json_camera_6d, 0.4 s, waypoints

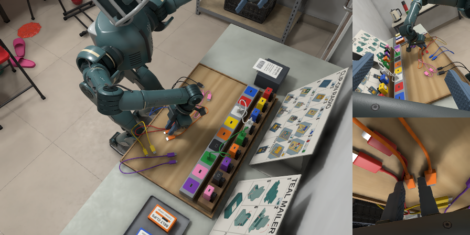R -27 48 1227, -43 64 65, 39 77 -50, 21. L 299 -454 1228, -58 77 -27, -56 -13 82, 110. Base. Camera 1081, 0 -55 -84
{"right": {"position": [-0.027, 0.048, 1.227], "rotation": [0.818, -0.035, 0.574, 0.387, 0.772, -0.505], "gripper": 0.021}, "left": {"position": [0.299, -0.454, 1.228], "rotation": [-0.591, -0.626, -0.509, -0.563, -0.132, 0.816], "gripper": 0.110}, "base": [0.000, 0.000, 0.000]}

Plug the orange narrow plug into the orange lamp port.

{"right": {"position": [-0.027, 0.050, 1.232], "rotation": [0.818, -0.035, 0.574, 0.387, 0.772, -0.505], "gripper": 0.021}, "left": {"position": [0.300, -0.454, 1.228], "rotation": [-0.590, -0.626, -0.510, -0.565, -0.132, 0.815], "gripper": 0.110}, "base": [0.000, 0.000, 0.000]}
